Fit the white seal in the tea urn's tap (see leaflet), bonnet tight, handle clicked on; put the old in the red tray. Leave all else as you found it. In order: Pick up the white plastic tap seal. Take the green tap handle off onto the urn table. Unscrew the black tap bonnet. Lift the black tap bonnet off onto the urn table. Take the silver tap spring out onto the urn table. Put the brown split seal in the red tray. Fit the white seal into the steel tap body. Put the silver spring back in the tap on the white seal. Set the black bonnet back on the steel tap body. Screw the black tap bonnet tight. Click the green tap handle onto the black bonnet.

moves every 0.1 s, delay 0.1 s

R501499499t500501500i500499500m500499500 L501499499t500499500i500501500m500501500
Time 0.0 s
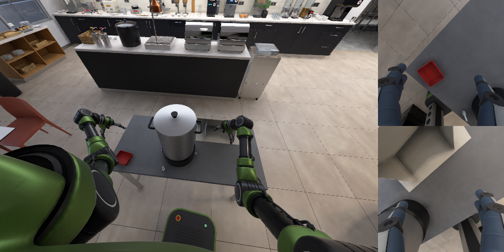C552 R564693378499599510576507435126t500425646i512574647m488574647e566652276 L365693387495600508584500555126t500575645i512426647m488426647e408636306

R502499494t500509500i500491500m500491500 L505500496501501500500t500491500i500509500m500509500
R503499487501501498500t500512500i500488500m500488500 L510502493501502500500t500488500i500512500m500512500
R505499472503503496500t500511500i500489500m500489500 L521507487502504500500t500489500i500511500m500511500
R507498458504504494500t500510499i500490499m500490499 L532512480504506499500t500489500i500511500m500511500
R510498444506506492500t500511500i500489500m500489500 L543517473505508499500t500489500i500511500m500511500
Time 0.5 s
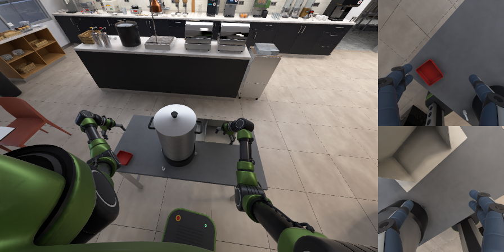C552 R565693373502599512575506434107t500437646i512561647m488561647e565654272 L369695384495599509585499552107t500563646i512438647m488438647e411639303

R512498435506506491500t500511500i500489500m500489500 L551520468506510499500t500489500i500511500m500511500
R512498429507507490500t500512500i500488500m500488500 L555522467506511499500t500489500i500511500m500511500
R512498428506507490500t500502500i500500499m500500499 L557524466506512498500t500489500i500511500m500511500
R512498428506507489500t500509500i500493500m500493500 L557525466506512498500t500489500i500511500m500511500
R512498429506507489500t500503500i500496500m500496500 L557525466507512498500t500489500i500512500m500512500
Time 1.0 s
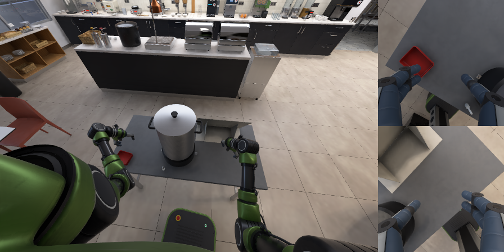C552 R570692346517596521569503427081t500450646i512549647m488549647e561663243 L390704372499598519592494538075t500546646i512455647m488455647e425654288

R512498428507507489500t500504500 L556524466507511498500t500489500i500512500m500512500
R513498428507507489500t500507499i500494500m500494500 L556524466507511498500t500488500i500512500m500512500
R513498428507508490500t500519497i500486499m500486499 L557524466506511498500t500488500i500512500m500512500
R513498428507508490500t500505500i500495500m500495500 L557524466506512498500t500498499i500502499m500502499
R512499431506507490500t500495500i500503500m500503500 L557524466506512498500t500489497i500509498m500509498
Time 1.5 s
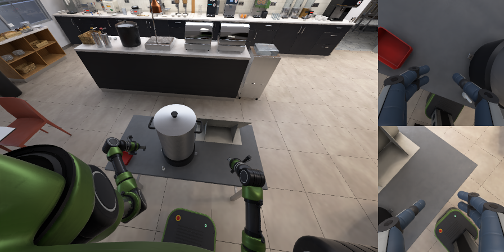C552 R575691316534590527561501421055t500465644i512537646m488537646e555661207 L414715358505596528597489522041t500530646i512471647m488471647e441662269

R511499435506506490500t500489501 L556524466507512499500t500495500i500505500m500505500
R509499447505505491500 L556524466507511499500t500491498i500507499m500507499
R507499460504504494500 L556524467507511498500t500482494i500515496m500515496
R504499476502503496500 L554524468506511498500t500496499i500503499m500503499
R502500488 L550522471506511498500t500505502i500497501m500497501
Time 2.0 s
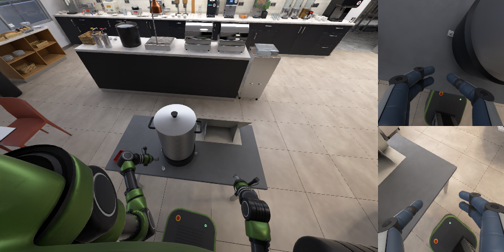C552 R579690293547583531554501416069t500456645i512543647m488543647e552646177 L439725345512593536599486504015t500515642i512483644m488483644e454664251

R501500496 L541518476505509499500i500493503m500493503
L530513482503506499500
L518508488502504499500
hold
hold
